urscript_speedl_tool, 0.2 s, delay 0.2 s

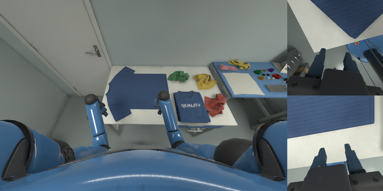R 129 745 366, 0 99 15, 100 0 0, 44. L -327 741 300, 0 100 0, 88 0 -48, 44. Base. Head 0 57. Camera 1681, 0 84 54, 100 0 0

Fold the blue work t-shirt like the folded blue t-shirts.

speedl(in_tool([0.060, 0.094, 0.036, 0.00, 0.21, 0.00]), a=5) # right
rq_move(134) # right
speedl(in_tool([0.052, 0.050, 0.035, 0.02, 0.04, 0.66]), a=5) # left
rq_move(136) # left
set_base([0.000, 0.000, 0.00])
set_head([0.00, 0.00])
